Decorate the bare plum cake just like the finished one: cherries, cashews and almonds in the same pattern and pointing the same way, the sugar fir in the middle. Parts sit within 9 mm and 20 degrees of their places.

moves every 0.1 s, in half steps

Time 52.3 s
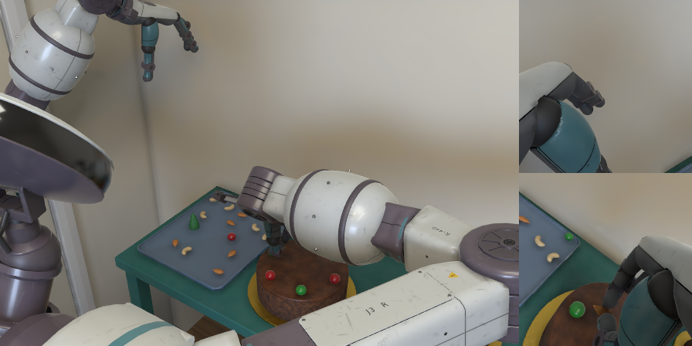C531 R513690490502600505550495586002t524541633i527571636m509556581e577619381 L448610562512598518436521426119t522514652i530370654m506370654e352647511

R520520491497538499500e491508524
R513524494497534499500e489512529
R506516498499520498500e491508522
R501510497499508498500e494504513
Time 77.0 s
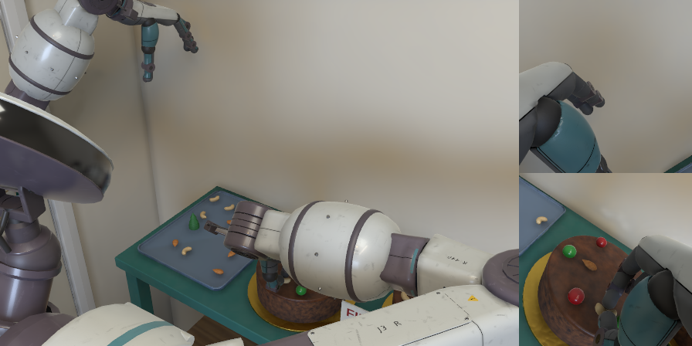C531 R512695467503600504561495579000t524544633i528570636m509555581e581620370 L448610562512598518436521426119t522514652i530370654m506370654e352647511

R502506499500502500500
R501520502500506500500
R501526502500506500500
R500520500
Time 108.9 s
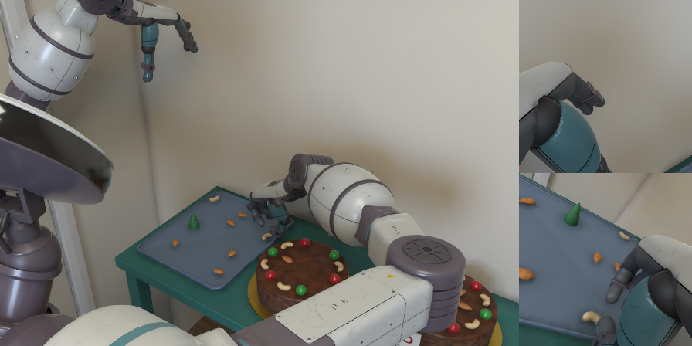C531 R505711534497600504435495576009t524537633i526579635m508555593e561645409 L448610562512598518436521426119t522514652i530370654m506370654e352647511

R494526494
R494524496
R497516499
hold
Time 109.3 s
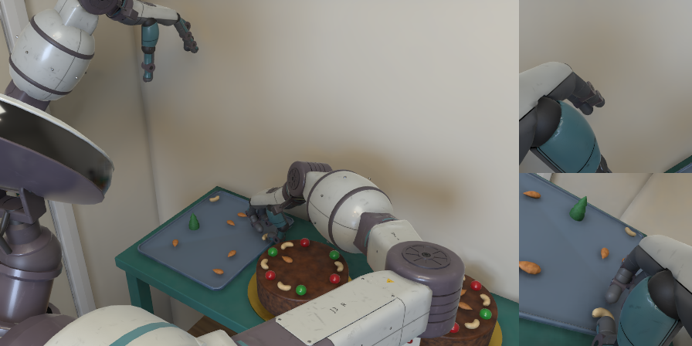C531 R504716533497600504435495576009t524537633i526579635m508555593e560647408 L448610562512598518436521426119t522514652i530370654m506370654e352647511

hold
Rt500502501i500499500
Rt500505501i500495500
hold
Ri500495500
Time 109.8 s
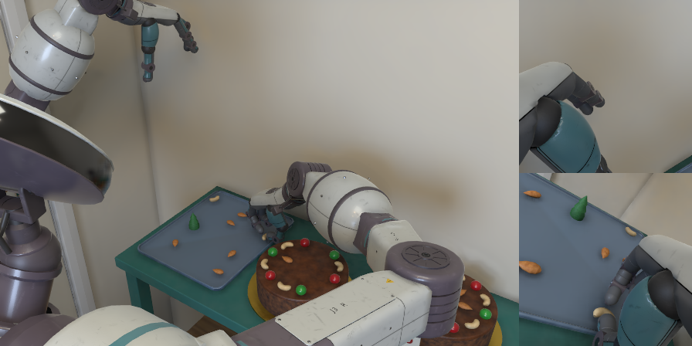C531 R504716533497600504435495576005t524541633i526576635m508555593e560647408 L448610562512598518436521426119t522514652i530370654m506370654e352647511

Rt500502500i500495500
Rt500502500i500495500
Rt500503500i500495500
Rt500499500i500499499
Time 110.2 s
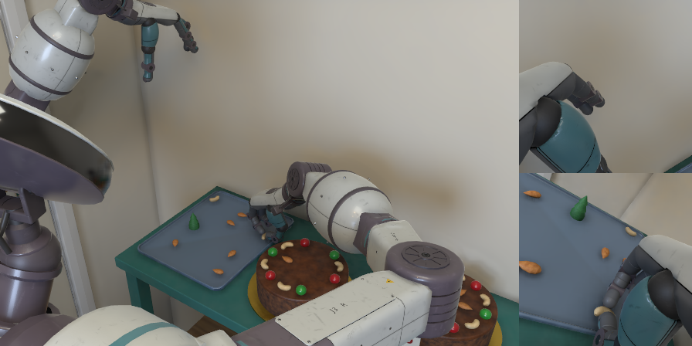C531 R504716533497600504435495576000t524543633i527571636m508555593e560647408 L448610562512598518436521426119t522514652i530370654m506370654e352647511

Rt501501499i501498498m500500498
Rt501502498i501497498m500499496
Rt501503499i501496499
Rt500503499m500500496
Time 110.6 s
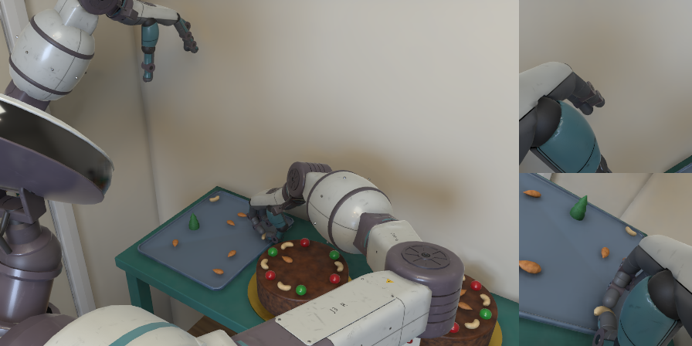C531 R504716533497600504435495576000t524543633i528571636m508554589e560647408 L448610562512598518436521426119t522514652i530370654m506370654e352647511

Rm500500496
R502496499m500500496
R502492499i500497498m500500496
R500482500500504500500
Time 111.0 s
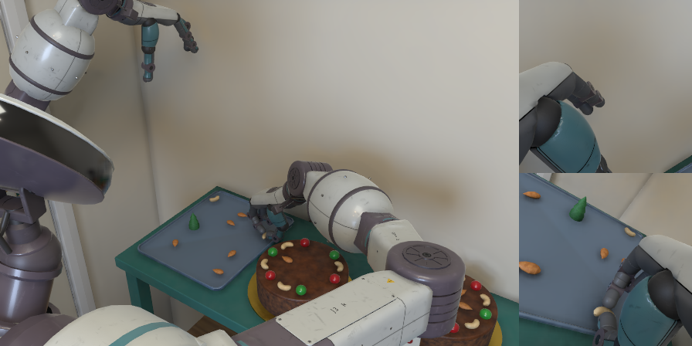C531 R504715533497600504435495576000t524543633i527570636m508554584e561647408 L448610562512598518436521426119t522514652i530370654m506370654e352647511

R500472500500508500500m500500497e507474496
R506462494500520500500m500501497e516458486
R512458485500530500500e523448475
R520458478500534500500e527444468
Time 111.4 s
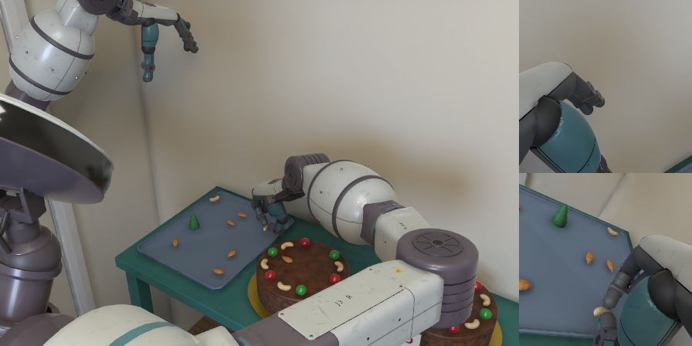C531 R505708532498600504447495584000t524543633i527570635m508555581e564639405 L448610562512598518436521426119t522514652i530370654m506370654e352647511

R523460475500534500500e524446466
R526468472500536500500e524454464
R528468471500536500500e522458465
R529476469500536500500e520466466
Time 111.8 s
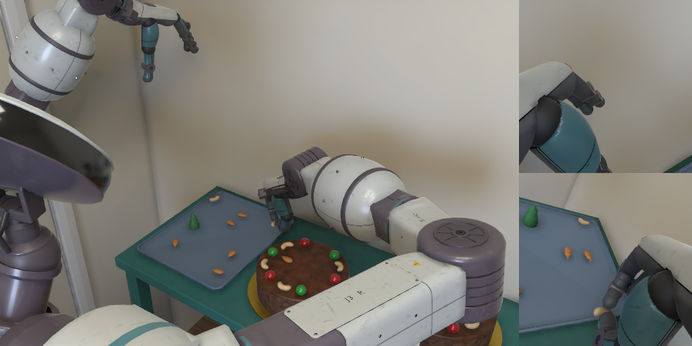C531 R512700525499600505474495596000t524543633i527570635m508555581e569629398 L448610562512598518436521426119t522514652i530370654m506370654e352647511

R532474470500536500500
R531478466500534500500
R533480466498534501500
R533482466498536501500
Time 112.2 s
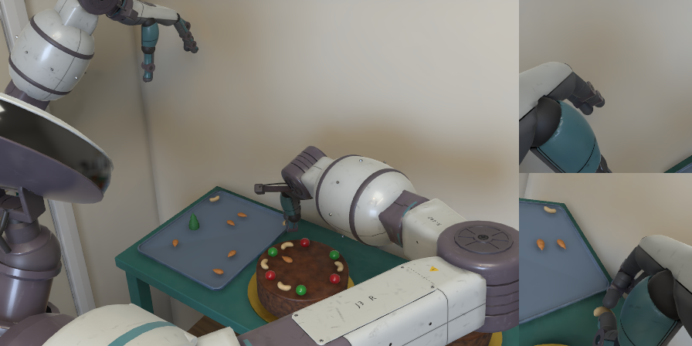C531 R518695519499600505497495600000t524543633i527570635m508555581e573624390 L448610562512598518436521426119t522514652i530370654m506370654e352647511

R533484466499536498500e511484475
R534486465499536498500e512484473
R535486465499536498500e511488475
R534492465498536501500e509494478
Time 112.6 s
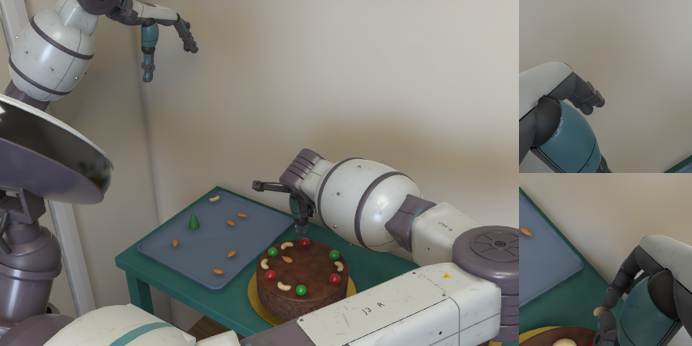C531 R526692510501600505527495596000t524543633i527570635m508555581e576622384 L448610562512598518436521426119t522514652i530370654m506370654e352647511

R535492465498534501500e506492481
R535496465499534498500
R534500465499536498500
R529514467497534499500
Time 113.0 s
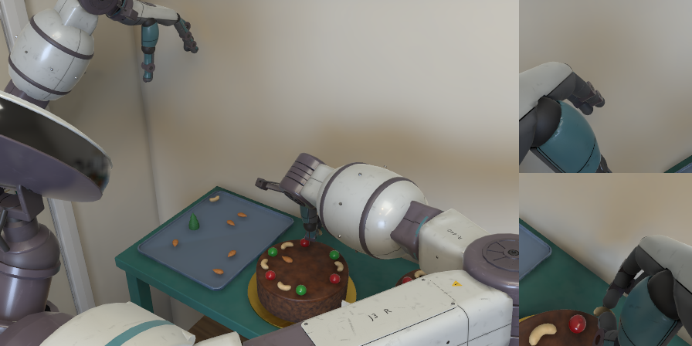C531 R534691503502600505551494586000t524543633i527570635m508555581e578622379 L448610562512598518436521426119t522514652i530370654m506370654e351646511

R525520474497532499500
R514518487497520499500
hold
hold
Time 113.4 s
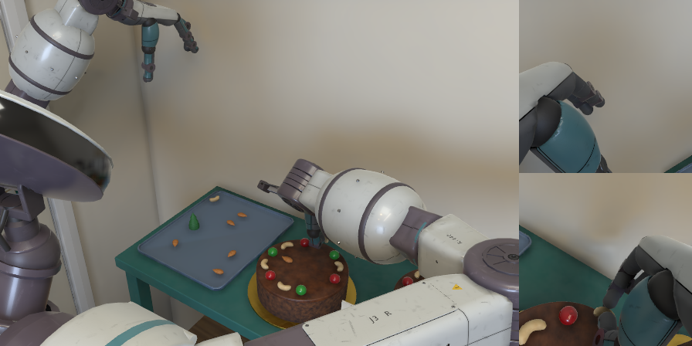C531 R537694500503600504561495579000t524543633i527570635m508555581e578623379 L448610562512598518436521426119t522514652i530370654m506370654e351646511

hold
R499500498
hold
R499508498e499496503
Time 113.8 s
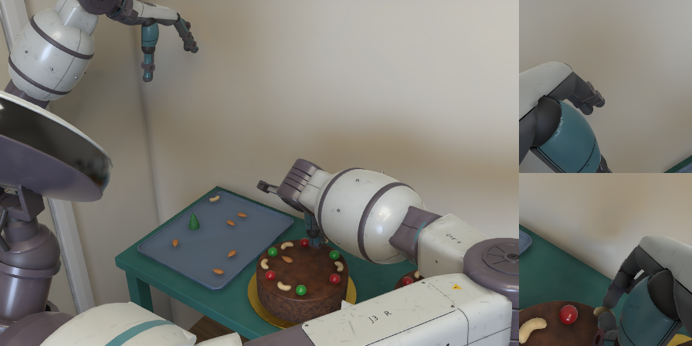C531 R536694500503600504561495579000t524543633i527570635m508555581e578623379 L448610562512598518436521426119t522514652i530370654m506370654e351646511

R497522499e501506502
R496526499500502500500e498512507
R497520499e501510502
R500508500t500502499i500499499e499502503
